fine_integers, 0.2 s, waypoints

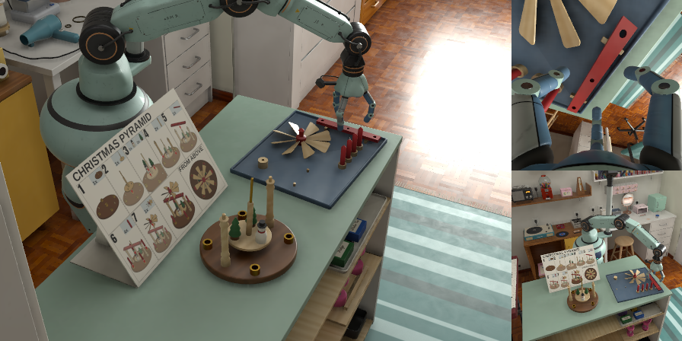R 567 339 57, 0 0 -100, 7 100 0, 89, tips 0 -53 147, 46 26 146, -46 26 146. Base. Camera 1097 -1313 1114, -36 72 -59, 89 45 0
56685,33918,5716,1121,31388,-64,8932,0,-5269,14671,4556,2643,14648,-4553,2639,14650,0,0,0

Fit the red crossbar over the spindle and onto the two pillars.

56910,33920,4916,1142,31381,-54,8311,0,-4669,14671,4056,2343,14648,-4053,2339,14650,1,-24,0
